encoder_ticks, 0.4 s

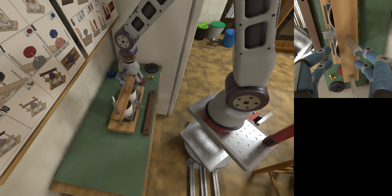R joints 50 20 119 0 37 -4, 571 -364 191, 5 -6 -100, 70 -71 8, 51, tips 19 -33 147, 18 34 146, -18 34 146, -18 -33 146. Torso joints 454. Base. Camera 742 97 688, -31 -53 -79, -86 51 0
2612,2274,3403,2045,2465,2006,51,19,-33,147,18,34,146,-18,34,146,-18,-33,146,454,0,0,2048

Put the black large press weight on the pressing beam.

2728,2224,3498,2045,2410,2017,28,19,-24,145,18,24,145,-18,23,144,-18,-22,144,454,0,0,2048
